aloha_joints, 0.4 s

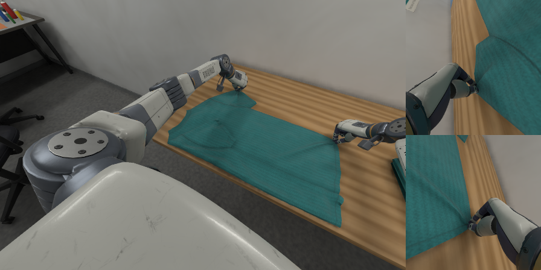R joints 63 19 -51 43 73 -57 -53, 750 -172 17, 15 -9 -98, 52 85 0, 0, tips 15 39 125, 17 49 125, 7 45 63, -10 43 56, -22 42 51. L joints 63 30 -52 36 87 -48 -86, 780 337 16, 42 21 -88, -44 90 0, 0, tips 15 -43 125, 16 -56 127, 6 -45 63, -10 -43 56, -22 -41 51. Torso joints 659. Base. Head 39 54. Camera 106 45 561, 46 37 -81, 63 -78 0
[1.104, 0.518, -0.900, 0.631, 1.522, -0.844, -1.500, 0.00, 0.015, -0.043, 0.125, 0.016, -0.056, 0.127, 0.006, -0.045, 0.063, -0.010, -0.043, 0.056, -0.022, -0.041, 0.051, 1.101, 0.332, -0.886, 0.758, 1.277, -1.001, -0.925, 0.00, 0.015, 0.039, 0.125, 0.017, 0.049, 0.125, 0.007, 0.045, 0.063, -0.010, 0.043, 0.056, -0.022, 0.042, 0.051, 0.659, 0.000, 0.000, 0.000, 0.677, 0.947]

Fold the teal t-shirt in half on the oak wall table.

[1.111, 0.568, -0.976, 0.714, 1.554, -0.831, -1.434, 0.00, 0.021, -0.085, 0.103, 0.026, -0.012, 0.101, 0.006, -0.045, 0.063, -0.010, -0.042, 0.056, -0.021, -0.042, 0.051, 1.097, 0.354, -0.887, 0.807, 1.269, -1.016, -0.892, 0.00, 0.021, 0.080, 0.102, 0.026, 0.011, 0.100, 0.007, 0.044, 0.063, -0.010, 0.043, 0.055, -0.021, 0.042, 0.051, 0.658, 0.000, 0.000, 0.000, 0.677, 0.947]
